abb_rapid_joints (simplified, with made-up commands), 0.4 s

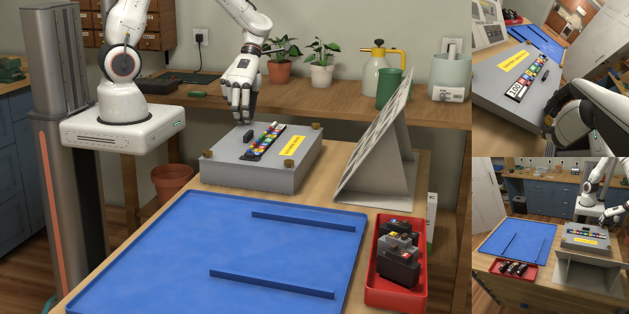R joints -41 16 119 -51 89 123, 408 166 94, -1 1 -100, -8 -100 -1, 29, tips 21 41 176, 33 92 178, 9 91 178, -14 58 82, -31 58 75. Torso joints 578. Base. Camera 950 -1406 599, -32 87 -36, 94 34 -2
MoveAbsJ [-41.3,15.5,119.3,-51.4,89.3,122.5], v10, fine, tool0;
g_MoveTo 29.0;
Set_thumb [21.0,41.2,176.4];
Set_index [33.4,91.7,177.9];
Set_middle [9.1,91.1,177.8];
Set_ring [-13.7,57.9,82.4];
Set_little [-31.4,57.8,74.7];
Set_torso [577.8];
Set_base [0.0,0.0,0.0];

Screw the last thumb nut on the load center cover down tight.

MoveAbsJ [-46.0,2.5,136.8,-64.5,65.0,109.9], v200, fine, tool0;
g_MoveTo 27.1;
Set_thumb [21.0,44.1,176.4];
Set_index [33.3,90.2,177.8];
Set_middle [9.1,88.7,177.8];
Set_ring [-13.7,56.9,92.5];
Set_little [-30.1,55.3,83.7];
